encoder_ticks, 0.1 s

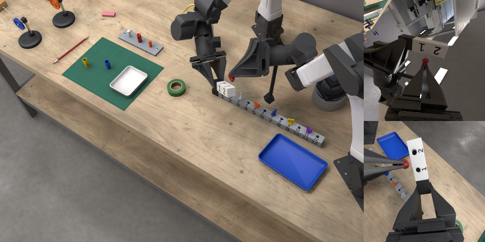R joints 13 -3 125 36 46 104, 334 -83 138, 10 74 -67, 98 5 20, 24. L joints 80 23 127 -88 160 -61, 297 -56 190, 98 -14 16, 2 83 56, 2. Camera 573 644 1070, -9 -56 -82, -95 29 -10
2198,2013,3471,2463,2573,3231,24,2961,2311,3498,1042,3870,1353,2

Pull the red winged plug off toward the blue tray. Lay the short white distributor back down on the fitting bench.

2205,2019,3462,2471,2579,3225,14,2976,2181,3647,1114,3810,1420,0
